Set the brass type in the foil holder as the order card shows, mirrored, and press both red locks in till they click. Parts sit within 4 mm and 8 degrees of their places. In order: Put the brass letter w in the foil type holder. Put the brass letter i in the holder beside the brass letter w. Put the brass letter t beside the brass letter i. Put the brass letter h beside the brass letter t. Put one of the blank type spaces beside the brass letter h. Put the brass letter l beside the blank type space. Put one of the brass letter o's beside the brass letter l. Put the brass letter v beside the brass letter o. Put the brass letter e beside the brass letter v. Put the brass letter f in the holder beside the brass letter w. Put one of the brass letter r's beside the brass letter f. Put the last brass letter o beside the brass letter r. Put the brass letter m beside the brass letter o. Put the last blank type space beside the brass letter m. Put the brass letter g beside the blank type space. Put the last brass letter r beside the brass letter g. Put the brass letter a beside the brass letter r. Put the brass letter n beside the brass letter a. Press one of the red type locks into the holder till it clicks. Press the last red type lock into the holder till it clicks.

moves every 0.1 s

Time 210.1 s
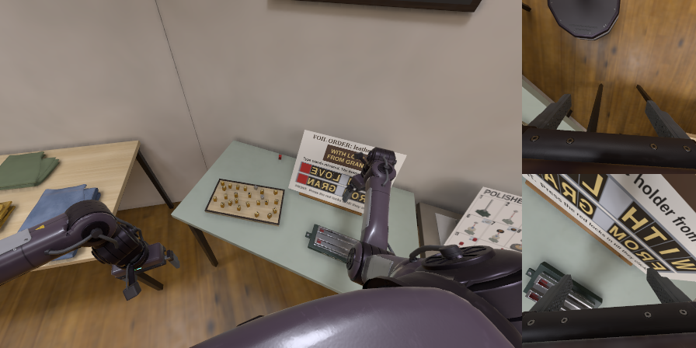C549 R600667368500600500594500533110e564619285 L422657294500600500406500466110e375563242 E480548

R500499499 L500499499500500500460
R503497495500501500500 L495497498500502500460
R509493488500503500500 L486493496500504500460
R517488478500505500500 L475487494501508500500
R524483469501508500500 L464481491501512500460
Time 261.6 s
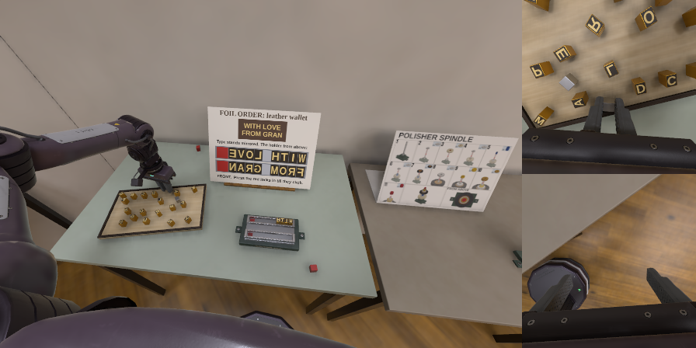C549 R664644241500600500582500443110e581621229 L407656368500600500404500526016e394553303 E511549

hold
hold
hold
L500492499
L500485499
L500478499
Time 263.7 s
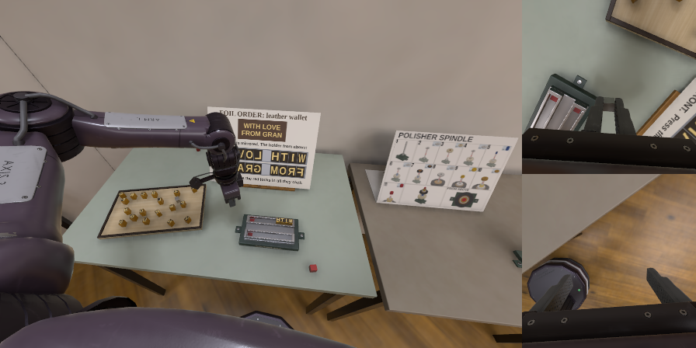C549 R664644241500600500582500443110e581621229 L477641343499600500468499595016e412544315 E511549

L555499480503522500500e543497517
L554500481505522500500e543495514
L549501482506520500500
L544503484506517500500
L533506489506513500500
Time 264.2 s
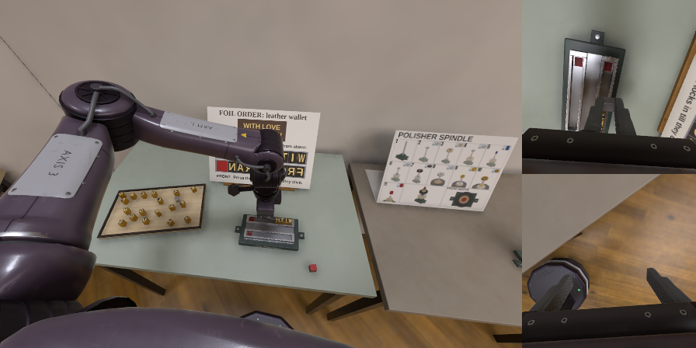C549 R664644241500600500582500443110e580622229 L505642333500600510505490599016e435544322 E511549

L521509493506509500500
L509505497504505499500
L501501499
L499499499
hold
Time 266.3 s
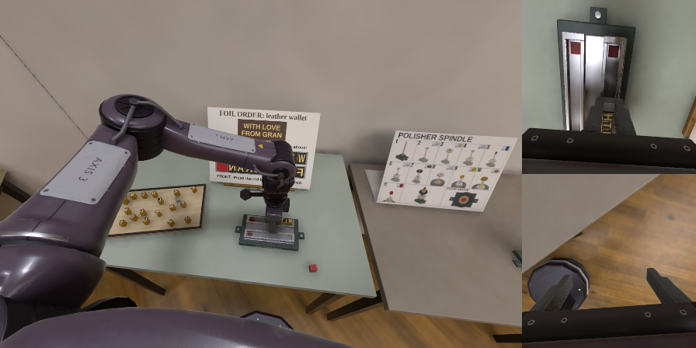C549 R664644241500600500582500443110e580622229 L510652332500600500511500599016e444550323 E511549

L500500499500500500508
hold
hold
hold
hold
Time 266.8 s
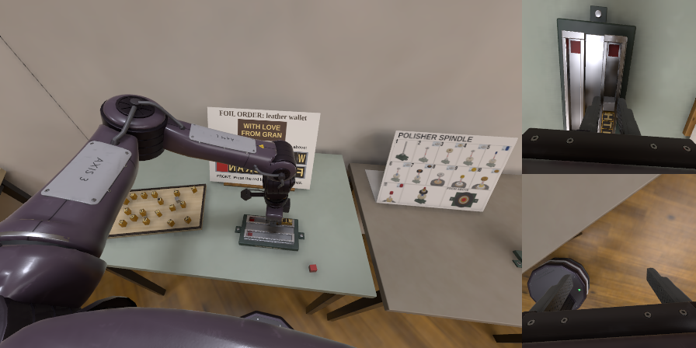C549 R664644241500600500582500443110e580622229 L510652332500600500511500599024e444550323 E511549

L498493500
L498483499
L494479500500499500500
L486483502500498500500
L474489504500498500500
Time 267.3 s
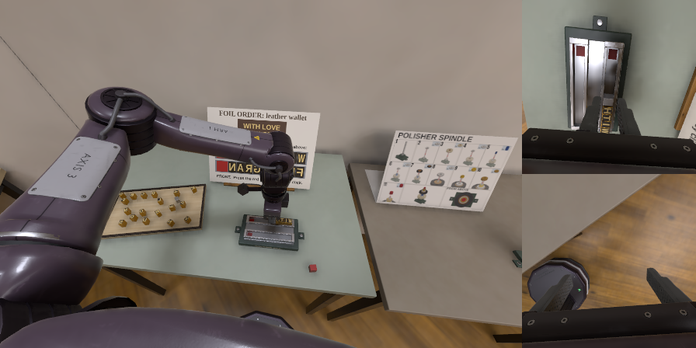C549 R664644241500600500582500443110e580622229 L507645332500600500510500600024e440546323 E511549

L461492508500497500500
L450495510500495500500e459493492
L444498511500494500500e454493488
L442499511500494500500e454497485
L441500511500494500500e456499482
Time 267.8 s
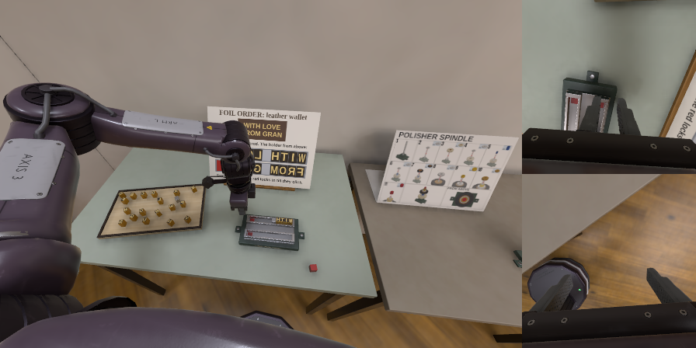C549 R664644241500600500582500443110e580621229 L481642338500600500501500600024e417543317 E511549

L440501512500494500500e458500479
L441500512500494500500e461501477
L441499512500494500500e465501476
L441500512500494500500e469502476
L441500511500494500500e473502476
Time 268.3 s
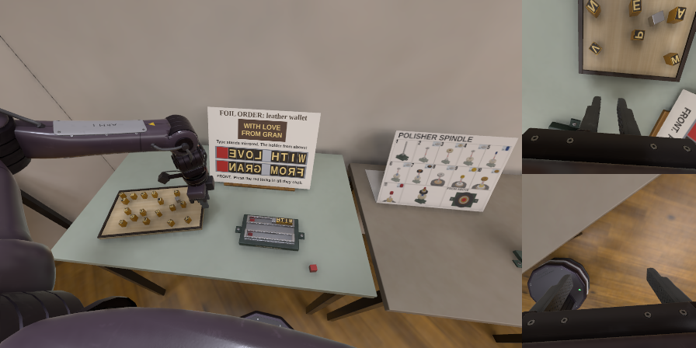C549 R664644241500600500582500443110e581621229 L449643346500600500489500599024e395544304 E511549

L441499511500494500500e478502478
L441499511500494501500e480503479
L441499512500494501500e485504483
L443502511500495501500e489502486
L448504509500495501500
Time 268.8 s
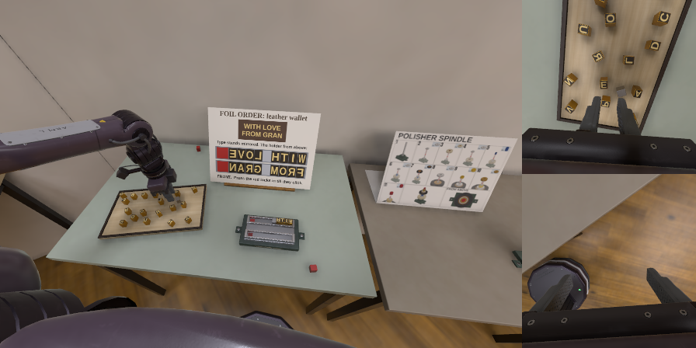C549 R664644241500600500582500443110e581622229 L417643352500600500479500598024e385545293 E511549

L458507508500495500500
L471512505500497500500
L482512503
L493505501501499501500
hold
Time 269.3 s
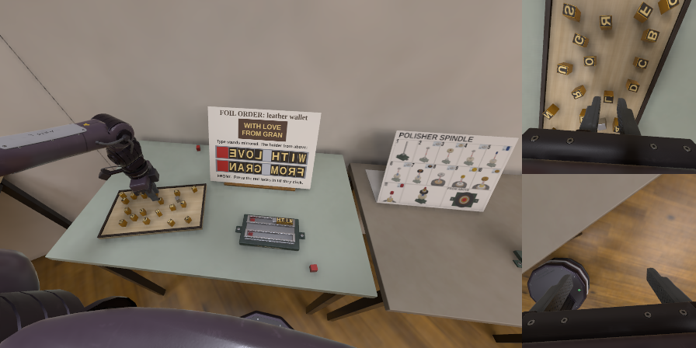C549 R664644241500600500582500443110e581621229 L403648355500600500474500596024e384547291 E511549

hold
hold
hold
L500509499
L500517499
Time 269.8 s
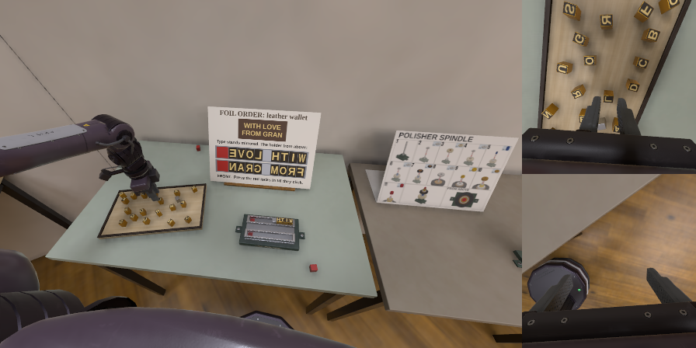C549 R664644241500600500582500443110e581621229 L403649356499600500473500596024e384547292 E511549

L500518499
L501514499
L500507499
L500501499500500499500
L500499499
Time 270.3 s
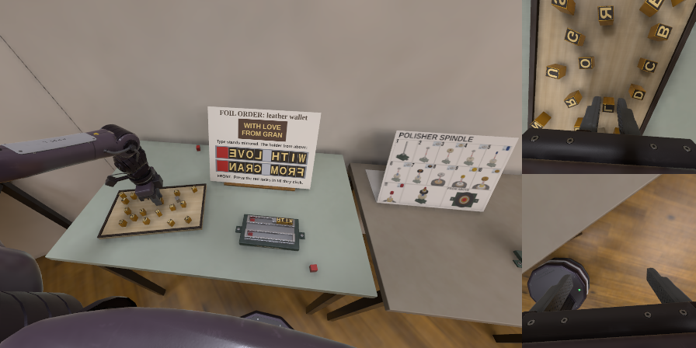C549 R664644241500600500582500443110e581621229 L403656356500600500473500596024e385549293 E511549

L500499499500500500476
hold
hold
hold
hold
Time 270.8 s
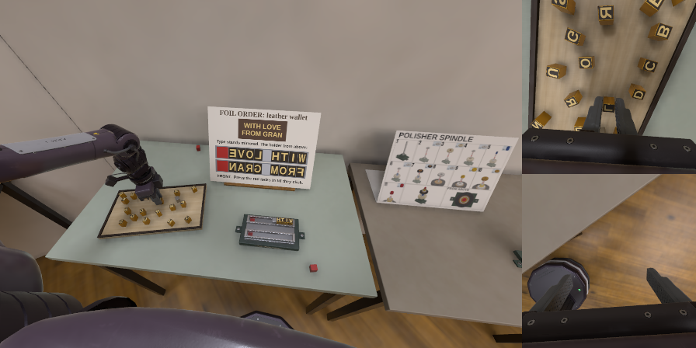C549 R664644241500600500582500443110e581621229 L403655356500600500473500596016e385549293 E511549

hold
hold
hold
L500493499
L500485499
L500478499
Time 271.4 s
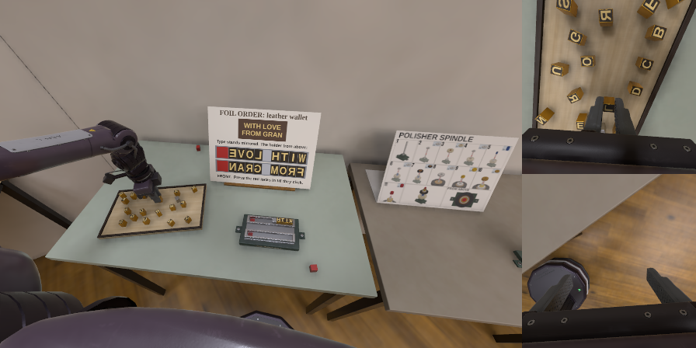C549 R664644241500600500582500443110e581621229 L403651355500600500473500596016e384548292 E511549

L502474498
L510476497500501500500
L520480495500502500500
L534485491500504500500
L547490488500505500500
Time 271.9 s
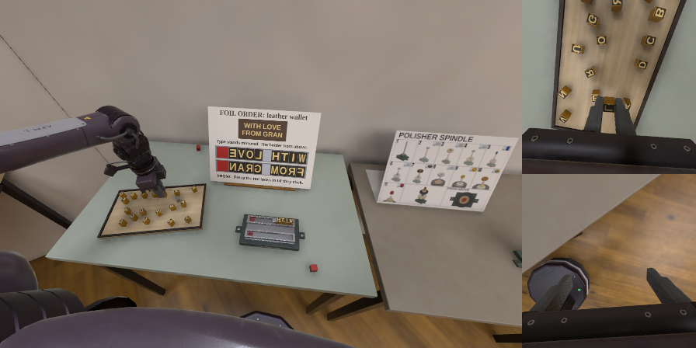C549 R664644241500600500582500443110e581621229 L415641353500600500477500597016e383546290 E511549

L557495486500506500500
L562498485500507500500
L563499485500507500500
L563500485500507499500e527495528
L563500484499507499500
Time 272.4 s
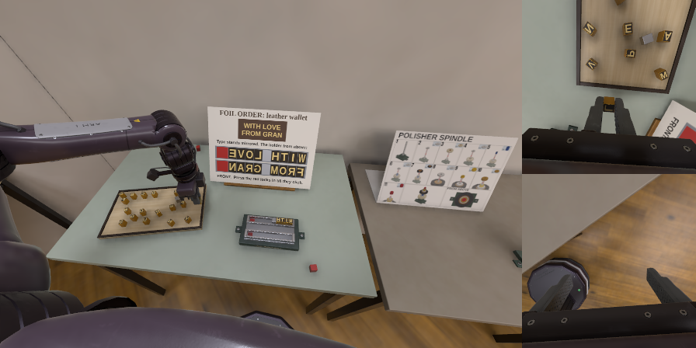C549 R664644241500600500582500443110e581622229 L448641345500600500490500600016e392545301 E511549

L563499484500506499500
L563499484500506500500
L563499485501507500500
L563499485503507499500e546499524
L562499486505507499500e549498521
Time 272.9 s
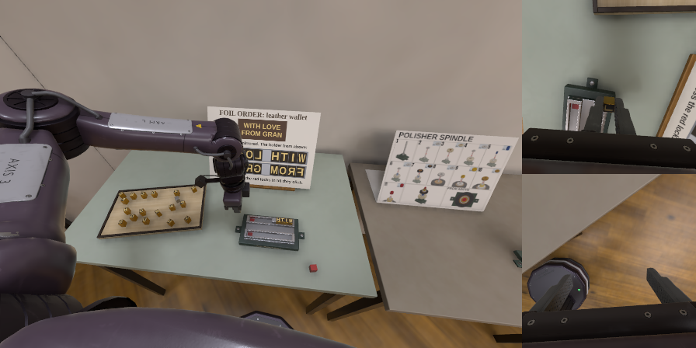C549 R664644241500600500582500443110e581621228 L483640337500600503503497600016e414544316 E511549

L557501487506506499500e548501517
L550503489506505499500
L537507492506504499500
L525508495506503499500
L511505497
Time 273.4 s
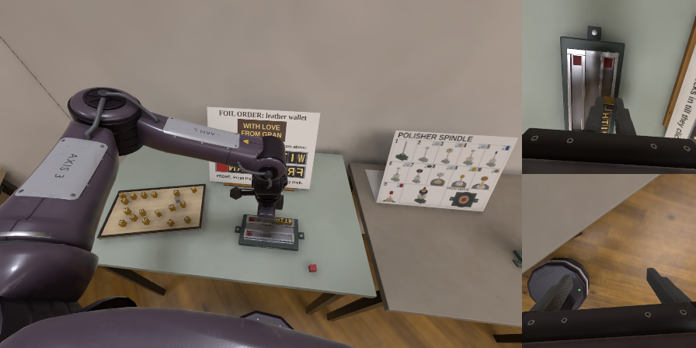C549 R664644241500600500582500443110e580622229 L505644332501599514511486598016e435546322 E511549

L502501499
hold
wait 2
L499499499
L498499499
hold
